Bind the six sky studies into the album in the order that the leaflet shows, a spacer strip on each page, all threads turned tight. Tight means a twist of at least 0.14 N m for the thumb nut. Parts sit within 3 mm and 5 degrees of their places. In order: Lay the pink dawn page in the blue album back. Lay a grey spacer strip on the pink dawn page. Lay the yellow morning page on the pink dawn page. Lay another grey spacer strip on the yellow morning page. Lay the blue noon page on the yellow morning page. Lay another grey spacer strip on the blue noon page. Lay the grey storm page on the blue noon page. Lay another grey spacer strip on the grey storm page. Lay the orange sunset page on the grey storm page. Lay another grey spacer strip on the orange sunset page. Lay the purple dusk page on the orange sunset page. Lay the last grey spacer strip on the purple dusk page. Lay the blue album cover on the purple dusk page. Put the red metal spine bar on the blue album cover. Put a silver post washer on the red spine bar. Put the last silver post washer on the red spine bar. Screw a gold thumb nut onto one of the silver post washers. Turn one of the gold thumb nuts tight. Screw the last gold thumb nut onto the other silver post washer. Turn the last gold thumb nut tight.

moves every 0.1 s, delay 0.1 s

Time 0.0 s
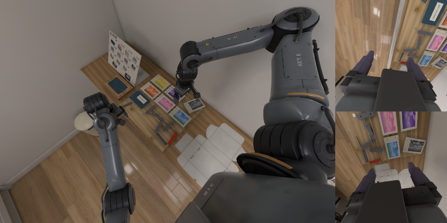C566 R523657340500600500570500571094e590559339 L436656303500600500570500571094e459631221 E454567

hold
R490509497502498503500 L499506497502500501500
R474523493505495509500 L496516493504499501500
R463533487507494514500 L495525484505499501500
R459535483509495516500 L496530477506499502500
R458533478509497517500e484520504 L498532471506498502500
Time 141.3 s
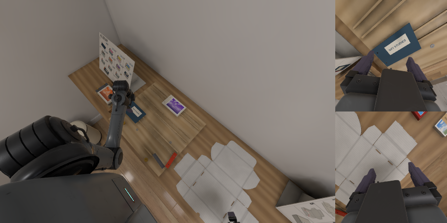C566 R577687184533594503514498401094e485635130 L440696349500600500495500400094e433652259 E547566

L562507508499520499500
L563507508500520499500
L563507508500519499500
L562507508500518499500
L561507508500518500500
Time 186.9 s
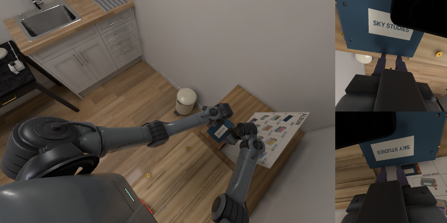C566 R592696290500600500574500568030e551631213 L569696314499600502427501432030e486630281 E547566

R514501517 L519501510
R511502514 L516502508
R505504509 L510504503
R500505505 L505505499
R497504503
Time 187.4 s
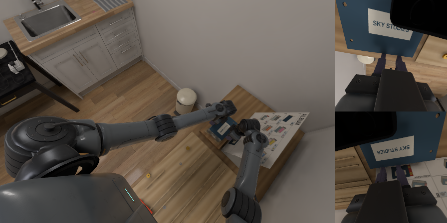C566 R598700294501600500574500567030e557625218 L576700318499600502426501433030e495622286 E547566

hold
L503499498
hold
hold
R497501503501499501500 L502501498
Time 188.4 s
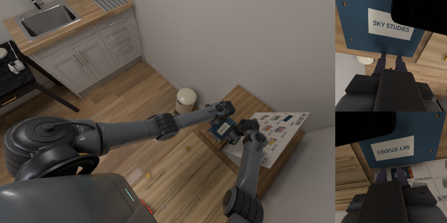C566 R598700295500600500573500568030e559622220 L575700320500600501428501431030e496619286 E547566

R497502503
hold
hold
R497504503 L503504498
R497508503 L503508498
R497506503 L502505497
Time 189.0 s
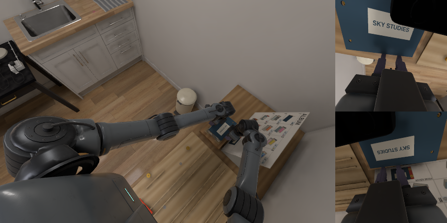C566 R598702295500600500573500568030e559621220 L575702320500600502427501431030e496617286 E547566

hold
hold
R500501500 L499501501500500500500
R502499497 L496499503
R503491496 L496490505
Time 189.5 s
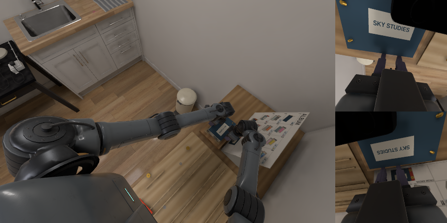C566 R598703295500600500573500569030e559621220 L575703320499600501427501431030e497616287 E547566

R503482497 L497482504
R503479497 L498480503
R503482497 L498482501
R501488498 L498487501
R500492500 L499493501
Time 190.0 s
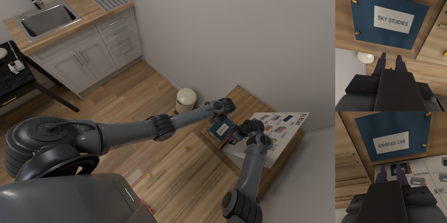C566 R600695293500600501573499569030e558624217 L574695321500600501427501431030e492622286 E547566

R500496500 L500496501
hold
hold
hold
hold
Re506495501
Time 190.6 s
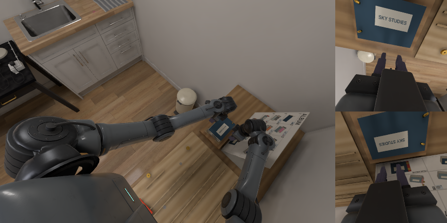C566 R600693293500600501573500569030e558624217 L573693322500600501427501431030e492623286 E547566

Re512489503
Re514486504
Re514484505
Re514483505
R500500500e514482506
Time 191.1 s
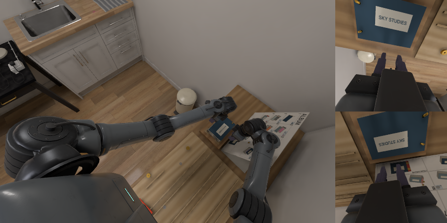C566 R600695292500600501574499568030e563621218 L574694321500600501426501432030e492625286 E547566

Re512481507
Re510480508
Re509480508
Re507481509
Re504482510
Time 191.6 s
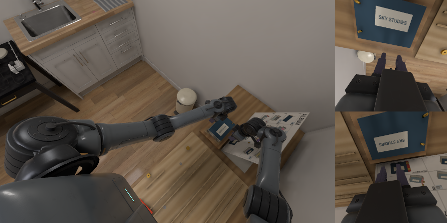C566 R600695292500600501574499568030e569611222 L574694321500600501426501432030e492625286 E547566

Re502483510
Re500483511
Re498485511
Re497486511
Re494488512
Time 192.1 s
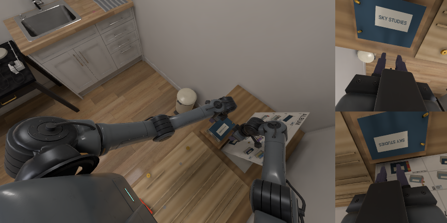C566 R600693293500600501573499569030e570600228 L573693322499600501427501431030e492623286 E547566

Re492489512
Re490490512
Re487492514 Le501501497
Re489494511
R500499500 L499500499500500500506
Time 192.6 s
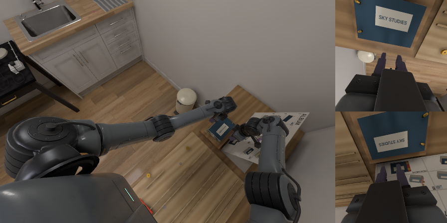C566 R600695292500600501574499568030e565596234 L574695321500600501426501432030e492625285 E547566

R500496501501502500500e516504487 L499500501501498499500
R495495498501505500500e533508468 L498501501502497499500
R490498488500506501500e535508467 L498502501502496500500
R490496490501506501500 L497502501502496500500
R488495490501510501500 L495501502504493499500
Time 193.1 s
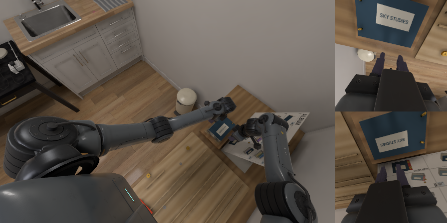C566 R598691292500600502577499564030e574596226 L573693322500600503430503428036e490625285 E547566

R484496486502515502500 L492501502505490498500
R480498478503518502500 L491502497506488497500
R479498473503520502500e521511460 L492500494506487496500
R477498470502523502500e520503461 L491499489506486495500
R476498467502524501500e520496462 L492497485506486494500
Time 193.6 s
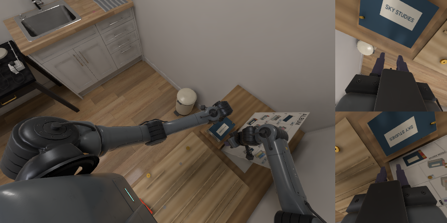C566 R589689282499600506592498540030e586602207 L569693321503599513446513417036e483632282 E547566

R476498461502525501500e520491460 L491498478504486493500
R477497456502527502500e517492460 L491498471503487492500
R478496451501528501500e514493459 L490499462501487492500
R479497447501529501500e510496456 L490499455500487491500
R482498444501529500500e506499455 L489499447498486490500
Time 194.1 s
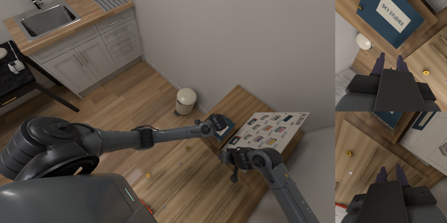C566 R577687259502599510600499491030e596599185 L564692307512597522472525407036e469641278 E547566

R504500497499500499500 L504500504500502501500
hold
R504499501500501500500
hold
hold
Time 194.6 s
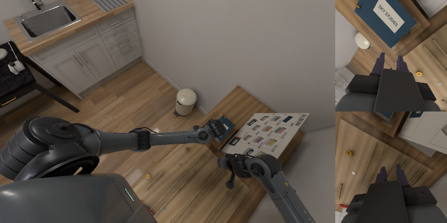C566 R574689255503599510599498483030e595601181 L564693303515596523474526407036e467644277 E547566

R500500499
R497500502
R495500504
R494500507 L500500501
hold
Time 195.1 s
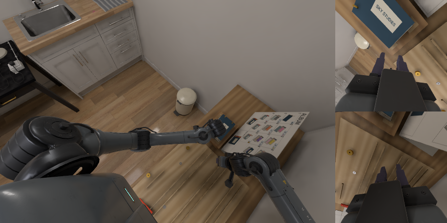C566 R573687257503599510599499484030e596599184 L563691303514596523475526407036e467642277 E547566

hold
hold
hold
hold
R499500501
R496501503501499501500
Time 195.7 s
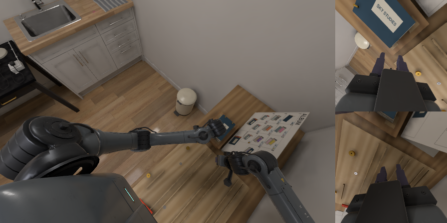C566 R573687258503599510599499484030e596600185 L563691304514596523475526407036e467642277 E547566

R493501506503499502500
R489501508505498502500e497510493
R486501511507498502500e495514491
R482501514509498503500e494515490
R481499517510498504500e493516488
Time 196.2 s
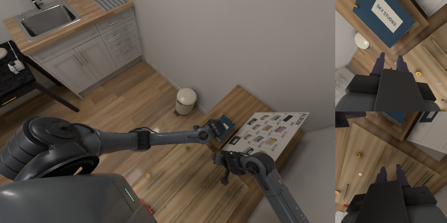C566 R568687262500599517599503487030e594603183 L563691304514596523475526407036e467642277 E547566

R482497518512498504500e492518485
R483494518513499503500e490520482
R501499500500500500500
hold
hold
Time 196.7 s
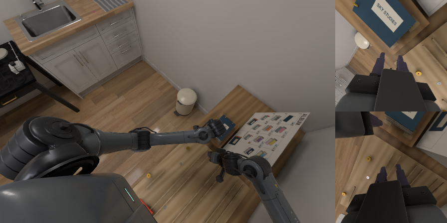C566 R562689266496596526599508488030e591610179 L564693303515596523474526407036e467644277 E547566

hold
hold
L492498498500499499500
L482496496500497498500
L475496494499496497500
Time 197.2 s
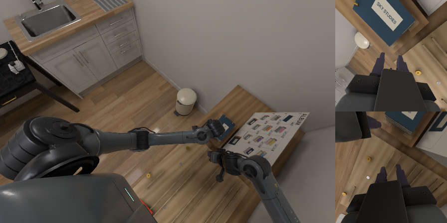C566 R562689266496596526599508488030e591610179 L561693302515596523476526407036e466645277 E547566

L473494493499496497500
L470494491498495497500
L467494490498495496500
L465494487498495496500
L465494484497494496500
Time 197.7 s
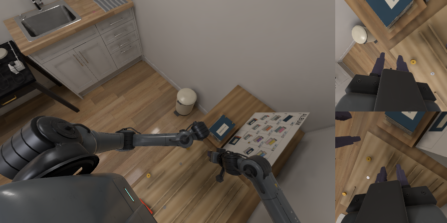C566 R562689266496596526599508488030e591610179 L544689298520595522486525404036e448649279 E547566

L466495481496494495500
L467496477496494495500
L469497473496494496500
L472498469495494496500
L477500464494493496500
